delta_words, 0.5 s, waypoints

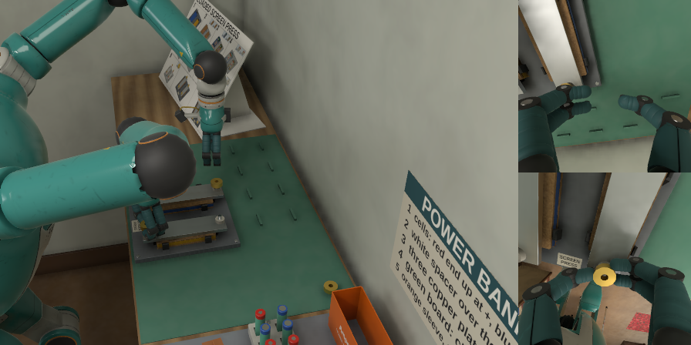R -224 825 951, 0 100 0, 57 0 -82, 19, tips 0 -20 129, 12 15 130, -12 17 130. L -98 786 1169, 0 100 -1, 0 1 100, 33, tips 0 26 130, 12 -24 130, -12 -24 131. Base. Camera 1690, 1 58 82, 100 -1 0

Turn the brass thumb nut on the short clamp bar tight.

R left 1 tipaway 1 cw 68 tipleft 1 close 15t500505498i500496498m500495498 L right 0 open 1t500500500i500500500m500500500 B500500500
